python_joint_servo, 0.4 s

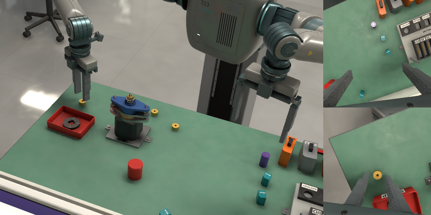R joints 103 50 -108 113 -85 79 -104, 555 -276 49, 0 0 -100, 26 97 0, 42. L joints 119 54 -98 96 108 -103 42, 582 371 265, 0 0 -100, 0 100 0, 128. Torso joints 614. Camera 1545 633 1051, -68 -40 -62, -56 83 8
right.servo_j([1.806, 0.880, -1.891, 1.974, -1.486, 1.384, -1.821])
right.gripper.move(0.042)
left.servo_j([2.073, 0.945, -1.715, 1.670, 1.887, -1.796, 0.741])
left.gripper.move(0.128)
torso.move(0.614)

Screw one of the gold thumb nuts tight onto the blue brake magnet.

right.servo_j([1.798, 0.878, -1.894, 1.974, -1.496, 1.377, -1.815])
